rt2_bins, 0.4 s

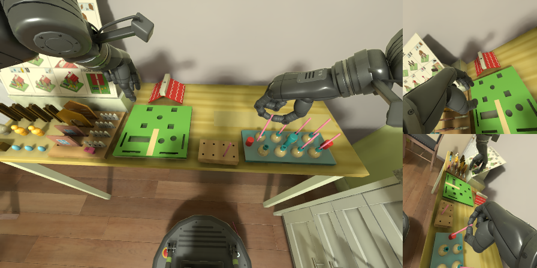R 398 -154 971, 8 10 -99, 43 89 12, 0, tips 17 36 106, 20 52 108, 6 44 68, -10 41 60, -21 41 54. L 479 195 984, 0 0 -100, -98 -21 0, 32, tips 15 -23 124, 24 -70 125, 7 -70 125, -10 -40 66, -21 -39 59. Base. Camera 164 1 1237, 57 2 -82, 2 -100 0

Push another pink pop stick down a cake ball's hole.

0 125 69 125 127 133 118 255 128 128 128 128 128 128 128 128 128 128 128 128 128 128 128 128 128 128 128 128 128 171 128 128 128 128 128 128 128 128 128 128 128 128 128 128 128 128 128 128
